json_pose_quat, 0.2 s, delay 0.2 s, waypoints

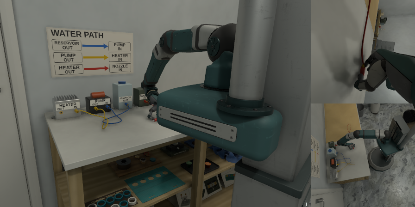R 477 -148 3, -27 68 -68, -93 -37 0, 16, tips 17 25 106, 17 69 108, 7 43 74. Base. Camera -191 512 338, 69 -68 -25, -70 -72 2
{"arm": {"position": [0.477, -0.148, 0.003], "rotation": [0.224, -0.758, 0.514, 0.332], "gripper": 0.016, "thumb": [0.017, 0.025, 0.106], "index": [0.017, 0.069, 0.108], "middle": [0.007, 0.043, 0.074]}, "base": [0.000, 0.000, 0.000]}

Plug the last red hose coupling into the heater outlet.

{"arm": {"position": [0.476, -0.148, 0.001], "rotation": [0.225, -0.759, 0.513, 0.331], "thumb": [0.018, 0.027, 0.107], "index": [0.018, 0.066, 0.108], "middle": [0.007, 0.044, 0.073]}}
